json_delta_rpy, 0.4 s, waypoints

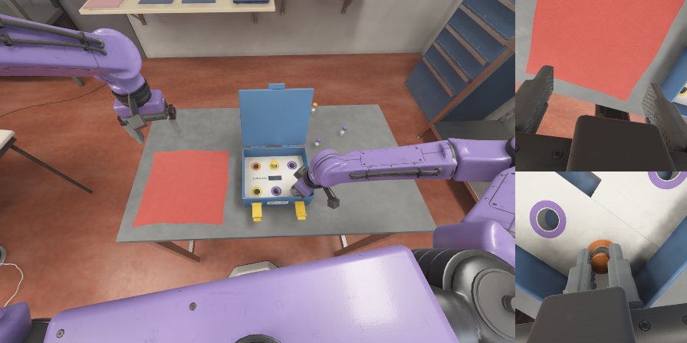R 384 -195 47, 22 17 -96, 60 -80 0, 18. L 513 184 254, 0 0 -100, 0 -100 0, 94. Base. Head -10 60. Camera 116 -12 676, 49 -9 -87, -17 -98 0

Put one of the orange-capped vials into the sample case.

{"right": {"position": {"x": 0.3, "y": -0.1, "z": 3.3}, "grip": 0.33}, "left": {"position": {"x": 0.1, "y": -0.1, "z": -0.2}}}
